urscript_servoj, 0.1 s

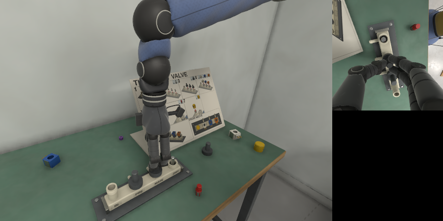R joints 97 32 -110 110 -71 3 15, 687 -106 88, -4 4 -100, -88 46 6, 2, tips 0 -13 176, 15 10 178, -15 14 177. Torso joints 786. Base. Camera 412 152 439, 60 -66 -45, -73 -68 2
servoj([1.6915, 0.5560, -1.9247, 1.9156, -1.2375, 0.0458, 0.2547])
rq_move(251)
set_thumb([0.000, -0.013, 0.176])
set_index([0.015, 0.010, 0.178])
set_middle([-0.015, 0.014, 0.177])
set_torso([0.786])
set_base([0.000, 0.000, 0.0000])

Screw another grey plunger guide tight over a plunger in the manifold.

servoj([1.6609, 0.5705, -1.8954, 1.9339, -1.2546, -0.0080, 0.6606])
rq_move(255)
set_thumb([0.000, 0.000, 0.171])
set_index([0.015, 0.002, 0.174])
set_middle([-0.015, 0.004, 0.174])
set_torso([0.792])
